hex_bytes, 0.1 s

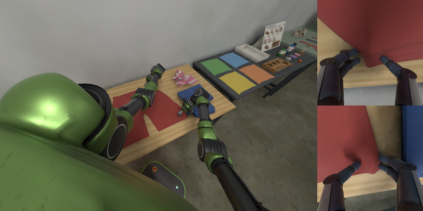R 208 742 435, -1 100 0, 96 1 28, 41, tips 0 -30 145, 12 28 146, -12 28 146. L -70 740 754, -2 98 19, -99 1 -15, 48, tips 0 32 146, 12 -36 146, -12 -30 146. Base. Head 34 54. Camera 1559, 0 81 58, 100 0 0

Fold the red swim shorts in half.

800800800800800800ECA8007F180480080C804800800800800800800800800800C2780077D7DA8008707E68008717E7800800800800800
